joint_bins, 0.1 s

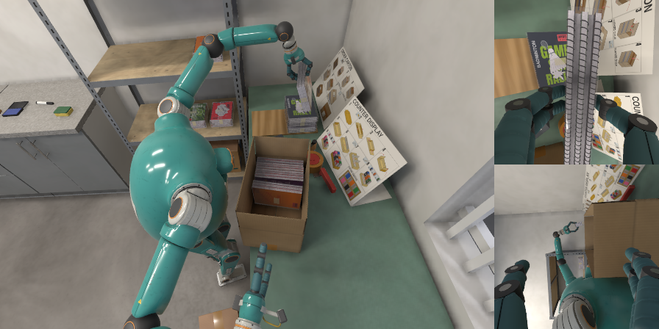R joints -44 43 71 114 -17 85 -70, 153 -440 342, 59 81 1, 0 0 -100, 126, tips 0 -75 146, 12 74 146, -12 74 147. L joints 123 63 -100 68 -72 73 -2, 640 279 348, 39 -2 -92, 79 -49 35, 31, tips 0 28 144, 12 -20 146, -12 -20 146. Torso joints 476. Base. Camera 89 -650 1015, 15 61 -78, 94 -34 -9

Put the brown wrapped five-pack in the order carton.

128 128 128 128 128 128 128 254 128 128 128 128 128 128 128 128 128 135 133 131 142 129 133 130 32 128 128 128 128 128 128 128 128 128 128 128 128 128
